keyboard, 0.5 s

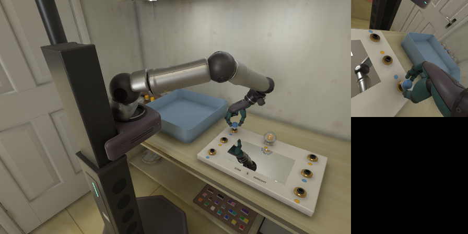R 282 529 830, 0 100 1, -98 0 21, 29, tips 15 25 124, 25 68 125, 5 69 125, -10 42 57, -22 41 52. Base. Camera 606, -3 49 87, 100 5 0

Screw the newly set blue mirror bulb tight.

> d1 q57 z3 thumb 0 1 0 middle 1 0 0 ring 0 -3 5 little 1 -2 5
